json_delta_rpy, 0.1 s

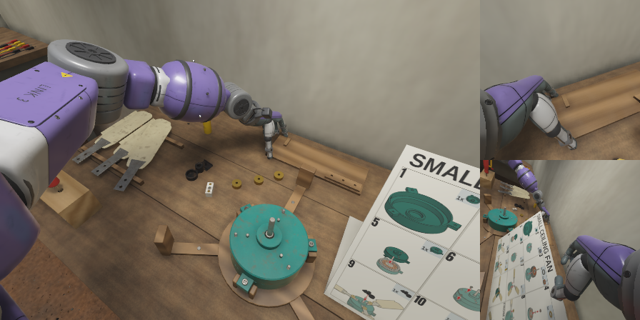R 463 -332 322, 0 0 -100, 61 79 0, 16, tips 17 25 106, 17 69 108, 6 44 74, -10 40 66. L 653 219 14, -1 -38 -92, -100 0 1, 66, tips 15 8 124, 15 -101 125, 6 -45 63, -10 -43 56. Base. Head 32 47. Camera 161 43 489, 58 36 -73, 53 -85 0

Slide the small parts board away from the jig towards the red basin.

{"right": {"grip": 0.17}, "left": {"position": {"x": 0.1, "y": -12.2, "z": 0.0}, "rotation": {"roll": -1.8, "pitch": 0.2, "yaw": -0.1}, "grip": 0.54}}
